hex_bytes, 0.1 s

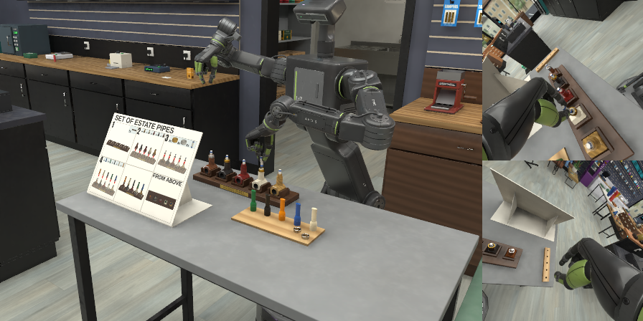R -132 289 1751, 0 100 0, -83 0 -56, 6, tips 15 32 124, 15 62 125, 7 44 74, -10 40 66, -21 39 59. L 75 504 1450, 2 100 2, 70 0 -72, 0, tips 15 -36 124, 16 -57 125, 7 -44 69, -10 -41 62, -21 -40 55. Base. Camera 642, 0 34 94, 100 -1 0

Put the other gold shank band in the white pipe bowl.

800800800800800800F0C8008008008008008008008008008008008008008008007FD800806800800800FFF8037E97FA800800800800800800800800800800800800800800800
